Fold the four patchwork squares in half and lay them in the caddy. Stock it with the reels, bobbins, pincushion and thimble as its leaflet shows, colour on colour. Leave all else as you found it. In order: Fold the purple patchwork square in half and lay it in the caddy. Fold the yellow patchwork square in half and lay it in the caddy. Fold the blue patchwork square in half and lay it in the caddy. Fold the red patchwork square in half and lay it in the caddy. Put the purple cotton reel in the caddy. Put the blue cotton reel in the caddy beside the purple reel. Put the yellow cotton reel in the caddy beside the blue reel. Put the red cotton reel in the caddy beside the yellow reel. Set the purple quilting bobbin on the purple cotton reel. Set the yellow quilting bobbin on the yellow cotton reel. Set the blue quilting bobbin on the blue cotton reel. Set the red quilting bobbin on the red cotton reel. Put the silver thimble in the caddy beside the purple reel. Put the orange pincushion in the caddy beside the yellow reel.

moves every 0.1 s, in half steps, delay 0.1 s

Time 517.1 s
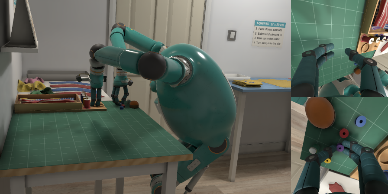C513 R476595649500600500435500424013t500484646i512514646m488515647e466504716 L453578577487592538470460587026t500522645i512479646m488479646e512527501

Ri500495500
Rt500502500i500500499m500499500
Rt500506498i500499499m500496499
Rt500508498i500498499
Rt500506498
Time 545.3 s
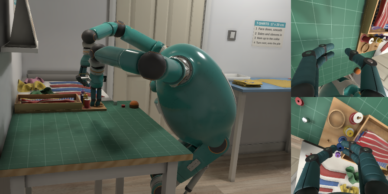C513 R434571639500600500433500426011t500485645i512512646m488514647e465501706 L453577577487592538470460587026t500522645i512479646m488479646e512527501

R482504504500496500500
R490502502
hold
hold
hold
hold
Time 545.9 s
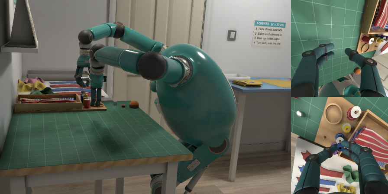C513 R431571639500600500434500424011t500485645i512512646m488514647e464503706 L453578577487592538470460587026t500522645i512479646m488479646e512527501

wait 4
R500504500
R499508502
R499512502
R500512500
R500512500
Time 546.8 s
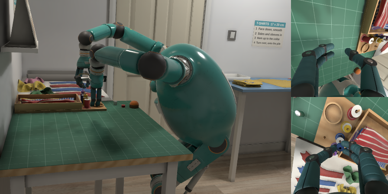C513 R431573639500600500434500425011t500485645i512512646m488514647e464504706 L453578577487592538470460587026t500522645i512479646m488479646e512527501

R500512500
R500512500
R500512500
R500512500
R500514500
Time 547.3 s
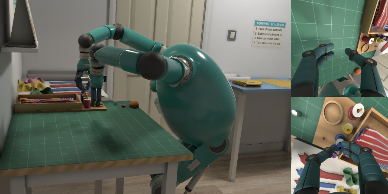C513 R431577639500600500434500425011t500485645i512512646m488514647e463505706 L453578577487592538470460587026t500522645i512479646m488479646e512527501

R500514500
R500514500
R502514501
R502512501
R500508500
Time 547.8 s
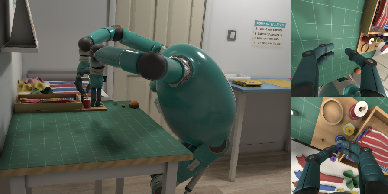C513 R431580639500600500434500424011t500485645i512512646m488515647e462507706 L453578577487592538470460587026t500522645i512479646m488479646e512527501

R500506500
R500504500
hold
hold
Rt500504498i500497499m500495498
Rt500501500i500499500m500498500
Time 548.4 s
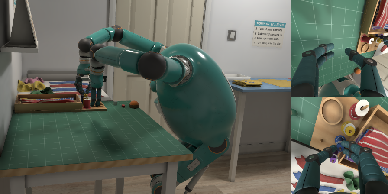C513 R431581639500600500434500425011t500485645i512512646m488514647e462508706 L453578577487592538470460587026t500522645i512479646m488479646e512527501

Rt500499500i500501500m500501500
Rt500498500i500502500m500502500
Rt500497500i500504500m500504500
Rt500496500i500505500m500505500
Rt500494500i500508500m500506500
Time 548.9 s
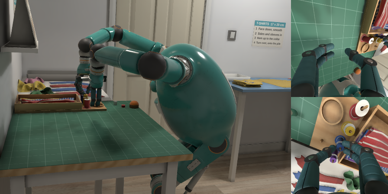C513 R431581639500600500434500424019t500481646i512516646m488518647e462508706 L453578577487592538470460587026t500522645i512479646m488479646e512527501

hold
hold
hold
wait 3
R500498500
R500496500
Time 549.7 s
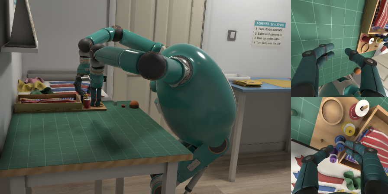C513 R431581639500600500434500424029t500476646i512522646m488523647e462508706 L453578577487592538470460587026t500522645i512479646m488479646e512527501

R500490500
R500484500e505486498
R500476500
R503470499
R516472499500496500500
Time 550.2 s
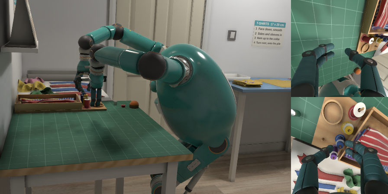C513 R431576639500600500434500425029t500476646i512522646m488523647e463505706 L453578577487592538470460587026t500522645i512479646m488479646e512527501

R533476501500492500500
R546484502500490500500
R554490501500488500500
R554496501500488500500e512482515
R551502502501488498500
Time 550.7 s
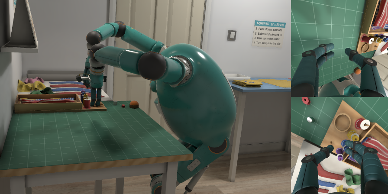C513 R444572640499600500442499418029t500476646i512522646m488523647e466500710 L453578577487592538470460587026t500522645i512479646m488479646e512527501

R551504502501488498500
R553504503500488500500
R553506503500486500500
R552510500498486499500
R552510500499488497500e505492503
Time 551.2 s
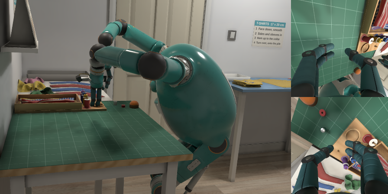C513 R458574640499600499453499412029t500476646i512522646m488523647e468499713 L453578577487592538470460587026t500522645i512479646m488479646e512527501

R551512502501488498500
R549512501500488500500
R546514502500490500500
R542514502500492500500
R540516501500492500500
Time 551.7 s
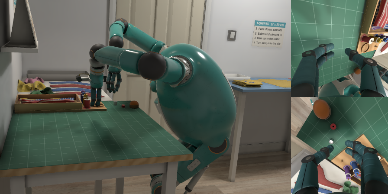C513 R471577641500600500462499408029t500476646i512522646m488523647e468497713 L453578577487592538470460587026t500522645i512479646m488479646e512527501

R537524499501492498500
R532532499501494498500e493504487
R527534500500496500500e493506487
R522532500e492508489
R517528502500498500500e493508492
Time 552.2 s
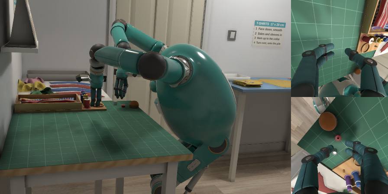C513 R480585641500600500467500406029t500476646i512522646m488523647e467499709 L453578577487592538470460587026t500522645i512479646m488479646e512527501

R511522501
R504520500
R503524499
R500524500
R500520500
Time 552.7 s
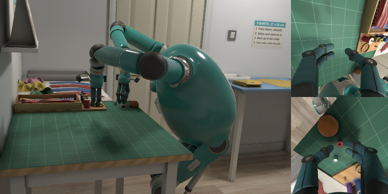C513 R481592641500600500467500406029t500476646i512522646m488523647e465502707 L453578577487592538470460587026t500522645i512479646m488479646e512527501

R500516500
R500514500
R500512500
R498508499
hold
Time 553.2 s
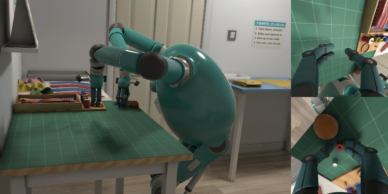C513 R481595641500600500467500405029t500476646i512522646m488523647e464504706 L453578577487592538470460587026t500522645i512479646m488479646e512527501

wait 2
Rt500505500i500496500m500494500
hold
Rt500505500i500496500m500494500
Rt500505500i500496500m500494499
Rt500505500i500496500m500494500
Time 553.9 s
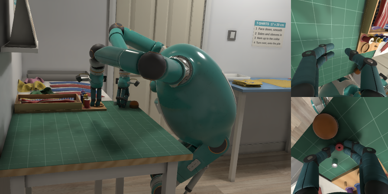C513 R481595641500600500467500406019t500481646i512518646m488517647e464504706 L453578577487592538470460587026t500522645i512479646m488479646e512527501

Rt500505500i500496500m500494500
Rt500503500i500495500m500495500
Rt500502499i500499500m500498499
Rt500506498i500497499m500496498
Rt500510496i500495498m500494497
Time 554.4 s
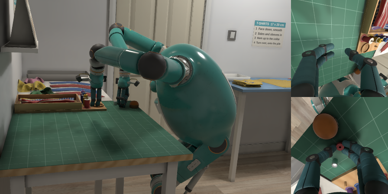C513 R481595641500600500467500406012t500485646i512515647m488513647e464504706 L453578577487592538470460587026t500522645i512479646m488479646e512527501

Rt500511495i500493497m500492496
Rt500510496m500492497
Rt500510496i500492497m500492497
hold
hold
R500492500
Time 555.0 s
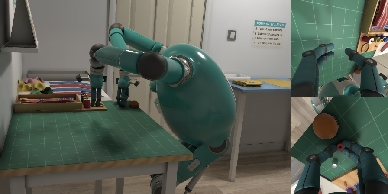C513 R481595641500600500467500406010t500486645i512515646m488512646e464504706 L453578577487592538470460587026t500522645i512479646m488479646e512527501

R502484501
R500474500
R497466501
R495458497e514472512
R489456494500504500500
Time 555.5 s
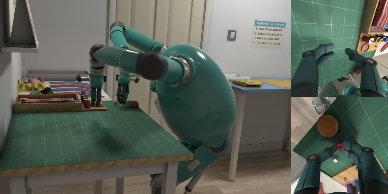C513 R481589641500600500467500406010t500486645i512515646m488512646e466500709 L453578577487592538470460587026t500522645i512479646m488479646e512527501

R480456490500508500500
R471458482501510498500
R465466480501510498500
R464472479500510500500
R463476481500512500500
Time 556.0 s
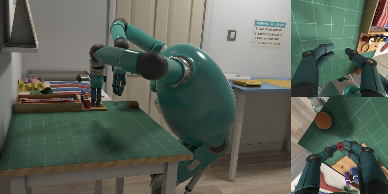C513 R474578637500600500460500408010t500486645i512515646m488512646e468497708 L453578577487592538470460587026t500522645i512479646m488479646e512527501

R464480479500512500500
R462482478499512502500e500494482
R458484476499512502500e499494479
R456486477500514500500e496500478
R456488477500514500500e494504477
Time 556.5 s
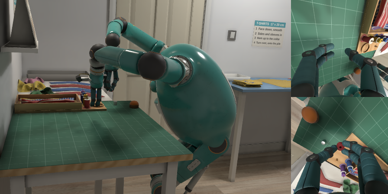C513 R463572631500600500449500414010t500486645i512515646m488512646e467496703 L453577577487592538470460587026t500522645i512479646m488479646e512527501

R457490475499512502500e495504475
R455492474499512502500e494506472
R455494474500510500500e493508469
R455496474500510500500
R456500477500508500500
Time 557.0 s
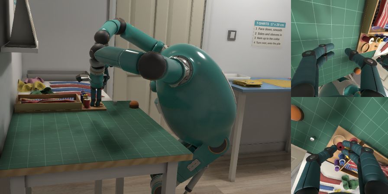C513 R451570624500600500440500420010t500486645i512515646m488512646e465498695 L453578577487592538470460587026t500522645i512479646m488479646e512527501

R457502478499508502500
R462504478499506502500
R467504481500504500500
R474504484500504500500
R483504489
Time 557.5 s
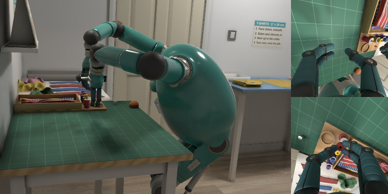C513 R440571618501600500435500424010t500486645i512515646m488512646e464502688 L453578577487592538470460587026t500522645i512479646m488479646e512527501

R491502495
hold
hold
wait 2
Rt500509497i500491497
hold
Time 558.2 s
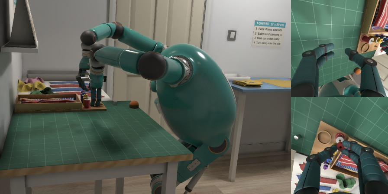C513 R439571617500600500435500424010t500486645i512515646m488512646e463503687 L453578577487592538470460587026t500522645i512479646m488479646e512527501

hold
hold
R499504502
R498508504
R499512502
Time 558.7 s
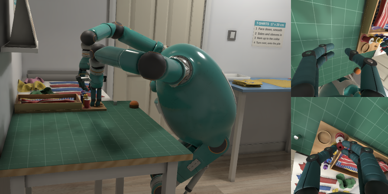C513 R439572617500600500435500424010t500486646i512514646m488512646e463503687 L453578577487592538470460587026t500522645i512479646m488479646e512527501

R500514500t500510496m500493498
R500514500
R500512500e503496499
R500510500e500500496
R500510500e498504499
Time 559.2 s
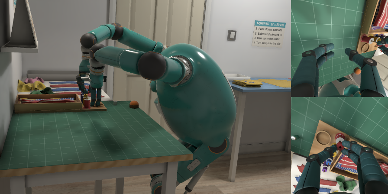C513 R438575617500600500435500424010t500486646i512514646m488512647e463504687 L453578577487592538470460587026t500522645i512479646m488479646e512527501

R500512500
R500514500
R500516500
R500516500
R500514500
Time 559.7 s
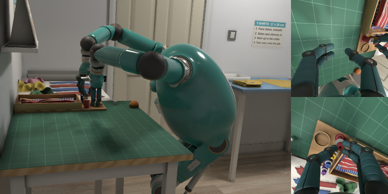C513 R438579617500600499435500424010t500486646i512514646m488512647e462506687 L453578577487592538470460587026t500522645i512479646m488479646e512527501

R500510500
R500508500
R500506500
hold
hold
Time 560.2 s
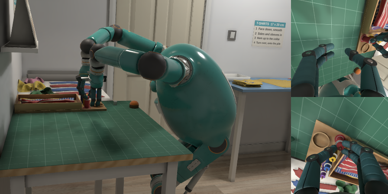C513 R438581617500600499435500424010t500486646i512514646m488512647e462507687 L453578577487592538470460587026t500522645i512479646m488479646e512527501

hold
Rt500505498i500496498m500497499
Rt500499500i500499500m500499500
Rt500498500i500501500m500501500
Rt500498500i500503500m500503500
Rt500497500i500504500m500504500
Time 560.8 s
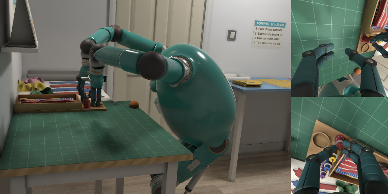C513 R438581617500600499435500424013t500484646i512515647m488513647e462507687 L453578577487592538470460587026t500522645i512479646m488479646e512527501

Rt500493500i500509500m500510500
Ri500506500
Ri500503500
hold
hold
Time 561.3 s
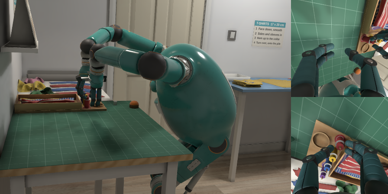C513 R438581617500600499435500424029t500477646i512523647m488523647e462507687 L453578577487592538470460587026t500522645i512479646m488479646e512527501

Rm500500499
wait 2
R500498500
R500494500
R500486500
R500480500
R500472500
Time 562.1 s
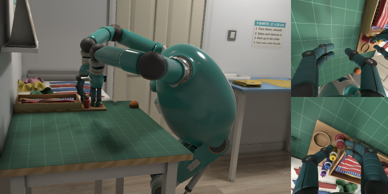C513 R438578617500600499435500424029t500476646i512522647m488523646e462506687 L453578577487592538470460587026t500522645i512479646m488479646e512527501

R506470505500496500500
R517474515500488500500
R526482525500480500500
R531488532500474500500e508480536
R532494535500474500500
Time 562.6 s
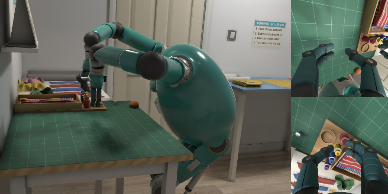C513 R443572622500600499446499416029t500476646i512522647m488523646e464501694 L453578577487592538470460587026t500522645i512479646m488479646e512527501

R529498531500476500500
R526500527500476500500
R527502526501474498500
R529504526501474498500
R528504528500474500500
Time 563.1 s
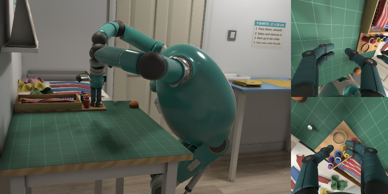C513 R451572630500600499468499405029t500476646i512522647m488523646e465501703 L453578577487592538470460587026t500522645i512479646m488479646e512527501

R526506527500474500500
R526508527500476500500
R526508527501476498500
R526508527501476498500e508498524
R526508525502476501500
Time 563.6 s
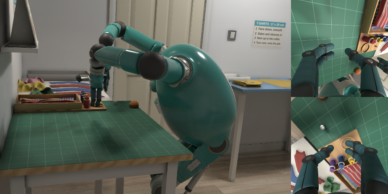C513 R459574638500600499491499400029t500476646i512522647m488523646e466501711 L453578577487592538470460587026t500522645i512479646m488479646e512527501

R526508525500478500500
R524510524500480500500
R523512525500482500500
R524516524500484500500
R524524524500486500500
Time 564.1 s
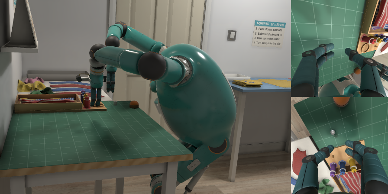C513 R464577644500600499509499400029t500476646i512522647m488523646e467502717 L453578577487592538470460587026t500522645i512479646m488479646e512527501

R521530520501488498500
R518534518501490498500
R513530514500494500500
R511524510500496500500
R506520505
